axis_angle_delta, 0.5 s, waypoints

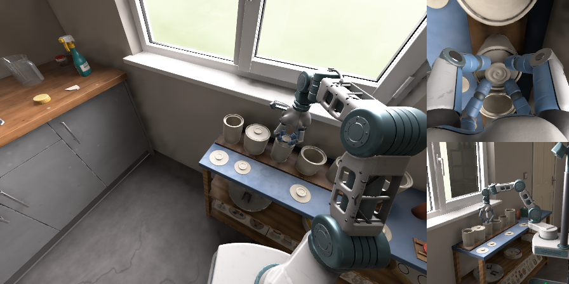R 595 -14 904, 0 0 -100, 48 -88 0, 37, tips 0 -28 156, 27 0 156, 0 27 155, -28 0 156. Base. Camera 17 181 1443, 66 15 -74, 22 -97 0

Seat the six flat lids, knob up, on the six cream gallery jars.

position: -0.6 0.8 2.0; rotation: 0.10 -0.99 -0.01 2.0; gripper: 4.0; thumb: 0.0 -0.1 0.0; index: 0.1 0.0 0.0; middle: 0.0 0.1 0.0; ring: -0.1 0.0 0.0
base: 0.0 0.0 0.0
